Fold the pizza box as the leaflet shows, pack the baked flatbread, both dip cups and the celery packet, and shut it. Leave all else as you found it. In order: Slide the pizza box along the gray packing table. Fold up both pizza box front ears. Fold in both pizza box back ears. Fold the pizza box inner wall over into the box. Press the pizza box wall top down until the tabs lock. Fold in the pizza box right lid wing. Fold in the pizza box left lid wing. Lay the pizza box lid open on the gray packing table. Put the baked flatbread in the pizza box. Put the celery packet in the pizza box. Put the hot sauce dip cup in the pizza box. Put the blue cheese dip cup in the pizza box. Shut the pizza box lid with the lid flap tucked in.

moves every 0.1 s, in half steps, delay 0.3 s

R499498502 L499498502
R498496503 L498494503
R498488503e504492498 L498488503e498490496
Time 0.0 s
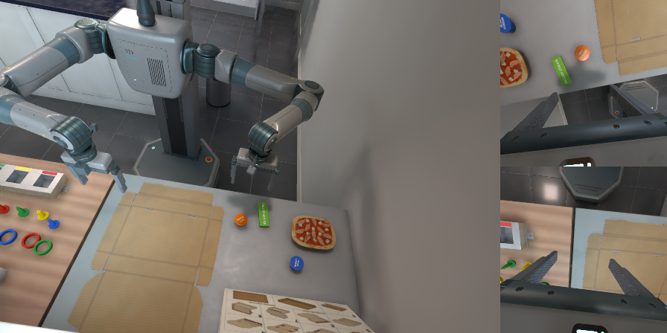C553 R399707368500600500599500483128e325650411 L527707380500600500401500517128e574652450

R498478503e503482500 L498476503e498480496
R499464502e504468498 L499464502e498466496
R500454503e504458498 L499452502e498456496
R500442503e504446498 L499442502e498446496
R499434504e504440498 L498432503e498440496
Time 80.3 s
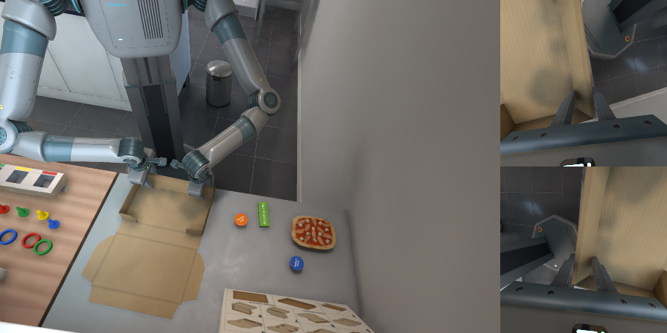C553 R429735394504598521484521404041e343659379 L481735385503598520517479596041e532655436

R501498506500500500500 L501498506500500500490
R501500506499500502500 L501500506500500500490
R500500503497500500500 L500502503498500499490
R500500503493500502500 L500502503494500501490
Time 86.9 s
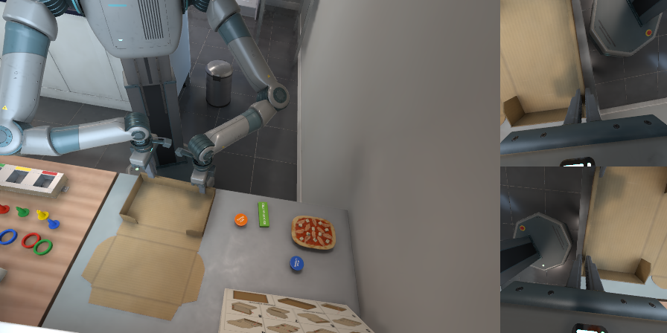C553 R431722394500600501483501401004e348657376 L481733386500600500517500599009e541656446

R433426478512502494508 L499500507475500506500
R430428479512502494500 L499500507471500505500
R430428479512502494508 L499498507468500505500
R430426479511502496500 L500498510468500505500
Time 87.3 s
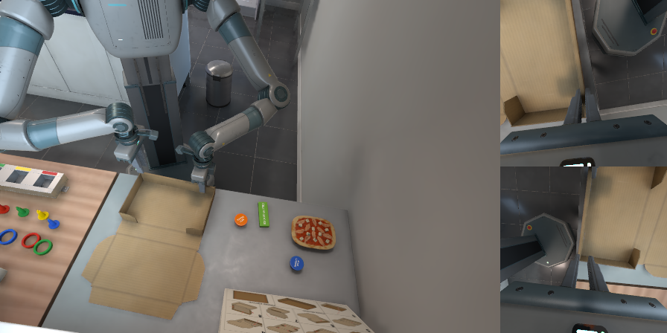C553 R423709392503600505482505402020e338650373 L481733386499600495517505598009e543657449

R436426478511502496505 L501500508465500506500
R443422476e437436499 L501500508464502507500
R451418475503502500504 L503500510461502508500
R463412473499502502500 L503500510461502508500
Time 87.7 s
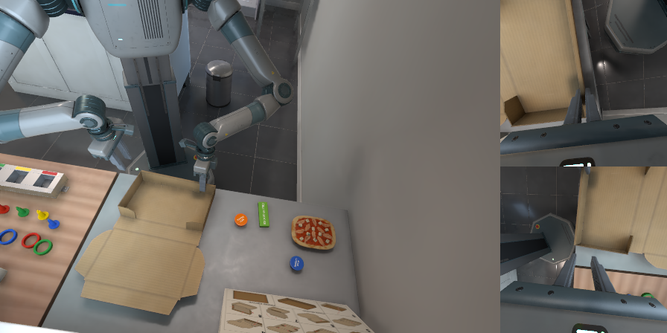C553 R412697388507599512481513403036e323641373 L481733387496597478516522596009e547659458

R471408472495502503504 L503500510458502508500
R477404472491502505500 L501502508458502508500
R479402471491502505504 L501502508458502508500
R481400470489500507500e504428475 L501502508458502508500
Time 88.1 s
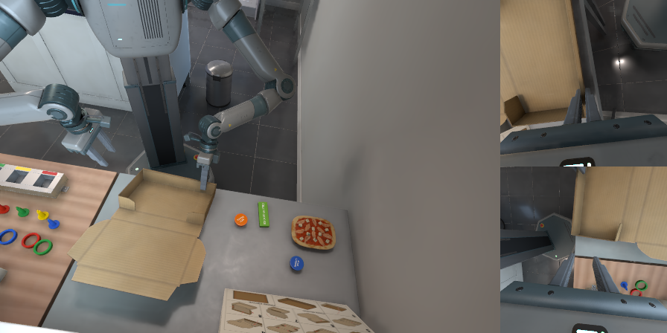C553 R403684384508599514480516403045e314630373 L481733389492590458516543589009e551661471

R481400470489500507503e501412476 L504502508458502508500
R481400470489500507500e502404478 L502502507458502508500
R484402472491502505503e498400483 L502504507459502506500
R493406474499502502500e499416489 L502504507461502508500
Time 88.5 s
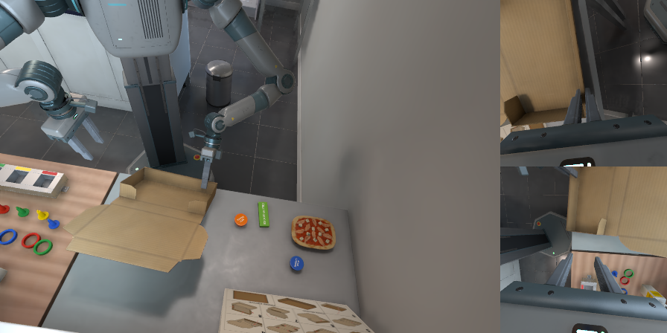C553 R399668378506599509479510403053e313620370 L482733390488578438514563577009e553665486

R501412476507502498503e502438491 L502504507462502506500
R516418477517502491500e511460493 L502502507464502507500
R526428483525500487500e513478493 L501504506467502507500
R534438489531500483500 L499502504469502507500
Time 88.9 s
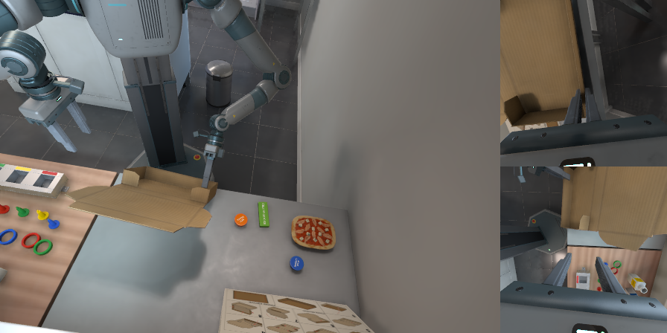C553 R397652373503600504478504402059e312604367 L482734390484561422512579560009e550669501

R535452492531500483500 L500502503471502505500
R528468497524502486500 L500502503472500506500
R520478498517502491500 L501504506478500506500
L502504507
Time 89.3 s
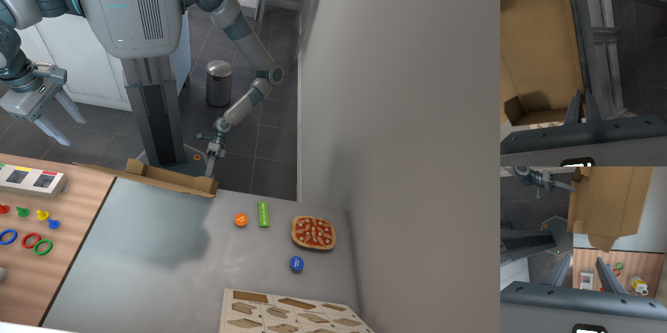C553 R400639370509598516478518404062e314599366 L483735391481544412509590543009e543676514

hold
R502498504
hold
L502504504500500500500
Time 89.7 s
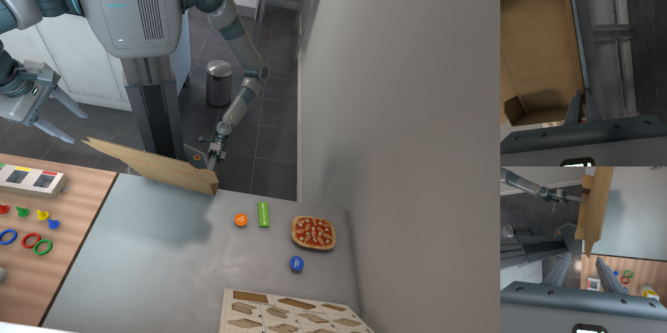C553 R404635369515595528479531407062e315599365 L483735391478531408507595531009e529683526

hold
hold
hold
hold
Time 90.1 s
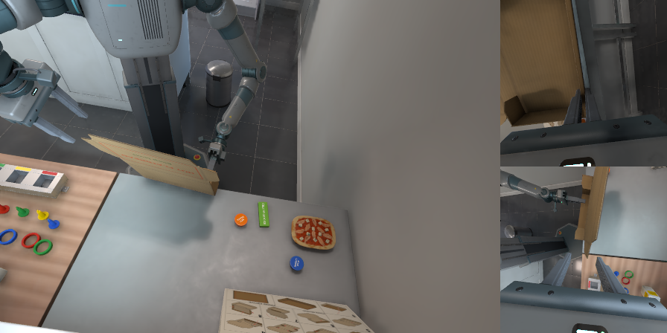C553 R404635369515595528479531407062e316599365 L483735391479531407507595530009e528684527

hold
hold
R502498504
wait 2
R501506506500500500497
R500516510500500500489
R498536516
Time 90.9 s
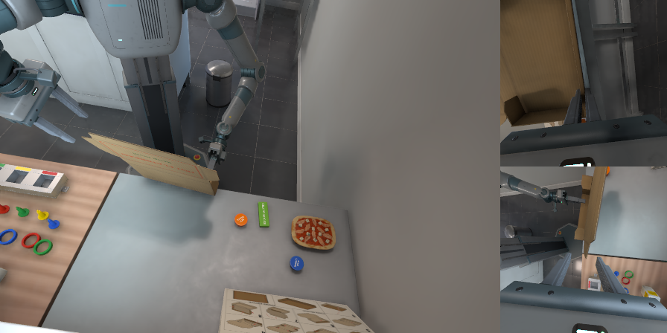C553 R404635369515595528479531407062e316599365 L483735391479530407507595529009e527684528

R497550520500500500491
R497560523
R497560523500500500497
R497550520
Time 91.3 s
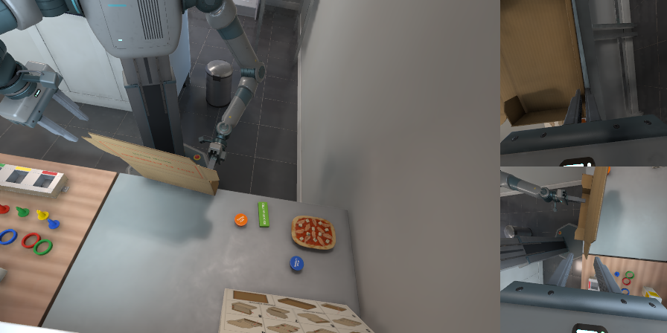C553 R404637370515595528479531407051e315601365 L483735391479530407507595529009e527684528

R498536516
R500518510
hold
hold
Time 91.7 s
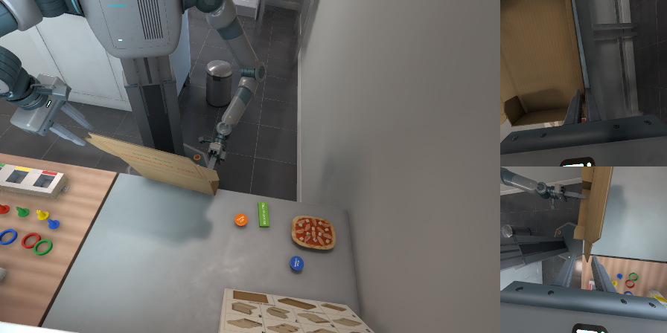C553 R404647373515595529479531407039e313606367 L483735391479530407507595529009e527684528

hold
R500498503500500500460
hold
hold
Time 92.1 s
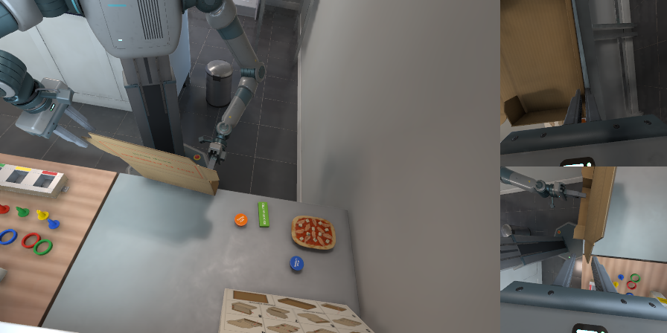C553 R403650374515595528479531407039e312607367 L483735391479530407507595529009e527684528

hold
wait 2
R500500497498500499500 L500500503506500499500
R499504489497500500500 L500498500512500497500
R496508479494500501500 L500496500521500496500
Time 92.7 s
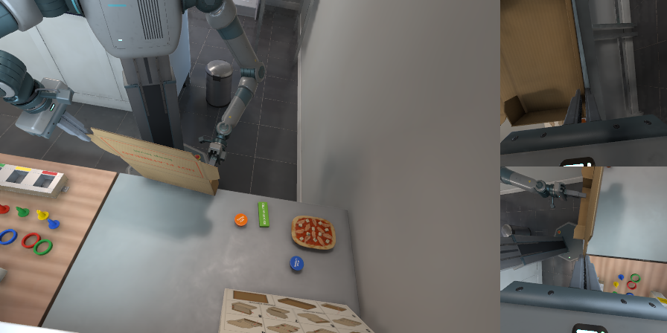C553 R403650374515595529479531407002e312607367 L483735391479530407507595529009e527684528

R495512471493500502500 L501496498528500494500
R492518465492500501500 L500494497533500493500
R490524464492500501500 L500494497536500493500
R488528463490500503500 L498494496540500491500
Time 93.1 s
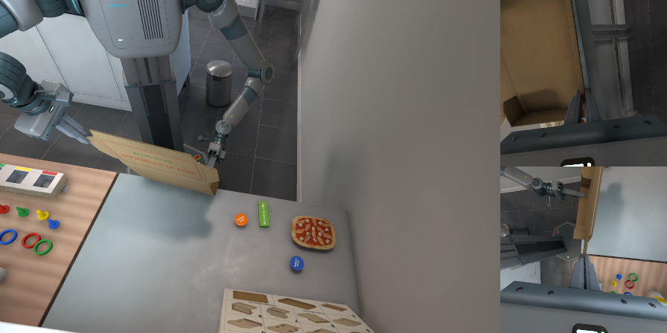C553 R403651372515595527479529407002e312607367 L483735391480537409508593536009e535680522

R490534461490500503500 L498494496542500492500
R491540463490498503500 L499492494546500490500e540446384
R491546463490498503500 L499492494546500490500e528450383
R492552468490498503500 L498492493549498490500
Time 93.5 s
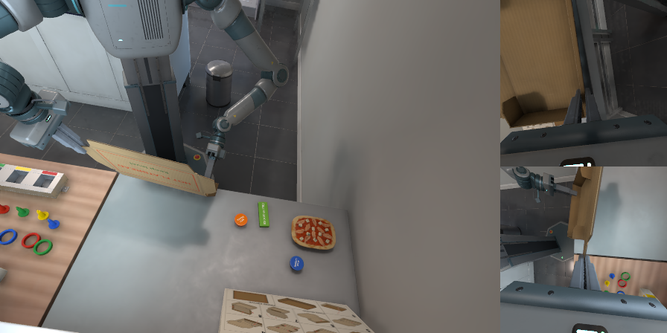C553 R402655365514597521479524405002e311608368 L483734390482556419512583554009e549671505

R492558471491500505500 L496494492550498488500
R494562475491500505500 L496494492550498488500
R496564479492498504500 L495494491550498488500
R497568485492498504500 L495496491547498489500
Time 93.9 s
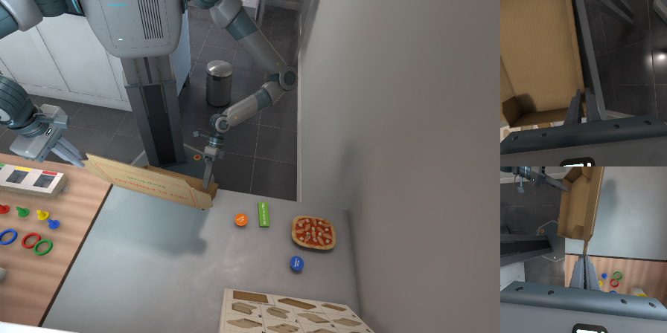C553 R400662359514598515478518404002e310611369 L483734389485576436517565574009e555662488

R497568490492498504500 L495498491544498489500
R498568496492498504500 L495498491543498490500
R500566500492498504500 L495500491541498489500
R502564504492500504500e508524503 L495500491540498491500
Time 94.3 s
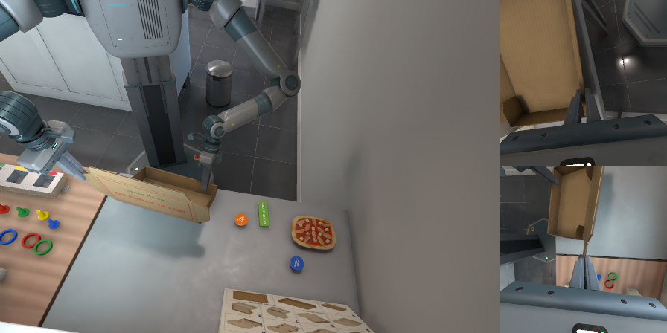C553 R399673354512599509478511403002e309615370 L482733387490591460521541589009e555656469

R504560508492500504500 L496502492536498493500
R504554511 L495502493532498492500
R504548511495498503500 L495502493528498494500
R504534511 L495502496519498495500
